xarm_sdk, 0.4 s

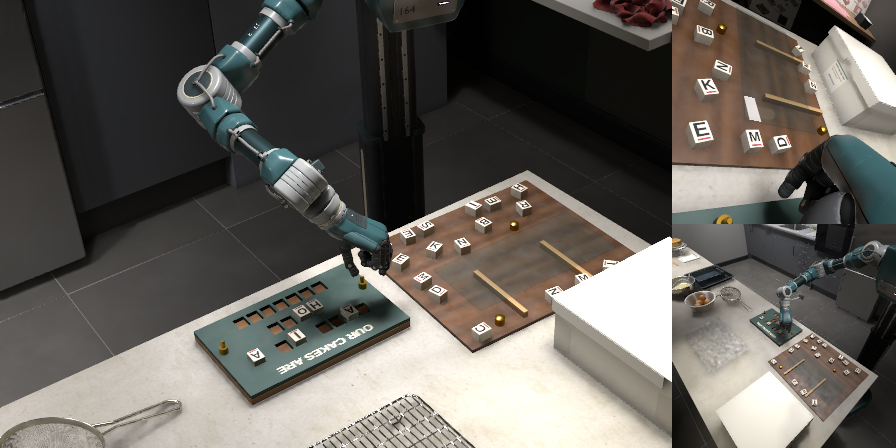R 494 -253 85, 1 0 -100, 33 94 0, 21, tips 15 22 124, 15 72 125, 6 43 74, -10 41 66, -21 40 59. Base. Camera 1990 -693 1268, -80 21 -57, 30 95 -7
arm.set_servo_cartesian([494.3, -252.7, 85.2, 179.7, 0.5, 160.5])
arm.set_gripper_position(182)
arm.move_thumb(14.8, 21.8, 124.0)
arm.move_index(15.0, 71.6, 125.5)
arm.move_middle(6.3, 43.3, 73.7)
arm.move_ring(-10.3, 40.5, 65.8)
arm.move_little(-21.2, 39.6, 58.9)
base.move(0.0, 0.0, 0.0)

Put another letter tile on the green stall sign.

arm.set_servo_cartesian([491.4, -190.6, 84.9, 179.8, 0.5, 186.3])
arm.set_gripper_position(184)
arm.move_thumb(14.9, 21.3, 124.0)
arm.move_index(14.9, 70.9, 125.4)
arm.move_middle(6.3, 43.5, 74.0)
arm.move_ring(-10.4, 40.2, 65.5)
arm.move_little(-21.6, 39.6, 58.4)
base.move(-0.2, -0.1, 0.0)
